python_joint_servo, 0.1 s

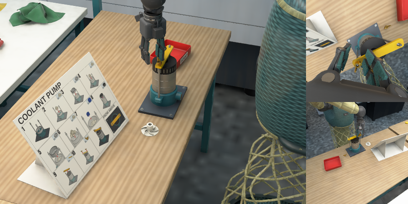R joints 131 25 52 122 -65 -58 -57, 574 -15 232, 0 0 -100, -72 -70 0, 44. Torso joints 657. Camera 122 1357 1131, 25 -75 -61, -95 -31 0
arm.servo_j([2.281, 0.433, 0.912, 2.135, -1.128, -1.019, -0.987])
arm.gripper.move(0.044)
torso.move(0.657)

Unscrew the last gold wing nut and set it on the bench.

arm.servo_j([2.270, 0.417, 0.911, 2.091, -1.114, -1.025, -0.965])
